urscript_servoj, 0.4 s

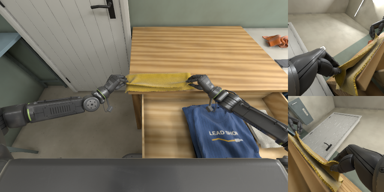R joints 5 67 -33 106 23 23 34, 501 -237 183, 61 54 -58, 43 38 82, 1, tips 13 29 106, 19 44 106, 2 42 107, -11 38 102, -24 40 92. L joints 55 59 -95 114 98 32 -37, 501 94 183, 61 -55 -57, -42 38 -82, 0, tips 12 -33 105, 17 -43 106, 4 -41 106, -11 -38 102, -23 -40 92. Torso joints 661. Base. Head 0 57. Camera 122 -1 636, 54 0 -84, 0 -100 0
servoj([0.0912, 1.1669, -0.5723, 1.8434, 0.4081, 0.4090, 0.5895]) # right
rq_move(252) # right
set_thumb([0.013, 0.029, 0.106]) # right
set_index([0.019, 0.044, 0.106]) # right
set_middle([0.002, 0.042, 0.107]) # right
set_ring([-0.011, 0.038, 0.102]) # right
set_little([-0.024, 0.040, 0.092]) # right
servoj([0.9647, 1.0323, -1.6611, 1.9917, 1.7159, 0.5646, -0.6501]) # left
rq_move(255) # left
set_thumb([0.012, -0.033, 0.105]) # left
set_index([0.017, -0.043, 0.106]) # left
set_middle([0.004, -0.041, 0.106]) # left
set_ring([-0.011, -0.038, 0.102]) # left
set_little([-0.023, -0.040, 0.092]) # left
set_torso([0.661])
set_base([0.000, 0.000, 0.0000])
set_head([-0.0005, 1.0005])

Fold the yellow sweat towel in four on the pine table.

servoj([0.0797, 1.1672, -0.5729, 1.8300, 0.4070, 0.4288, 0.5863]) # right
rq_move(254) # right
set_thumb([0.014, 0.048, 0.100]) # right
set_index([0.017, 0.034, 0.103]) # right
set_middle([0.004, 0.035, 0.103]) # right
set_ring([-0.010, 0.038, 0.102]) # right
set_little([-0.023, 0.040, 0.092]) # right
servoj([0.9475, 1.0335, -1.6687, 1.9961, 1.7006, 0.5815, -0.6531]) # left
set_thumb([0.014, -0.048, 0.100]) # left
set_index([0.016, -0.033, 0.102]) # left
set_middle([0.004, -0.037, 0.103]) # left
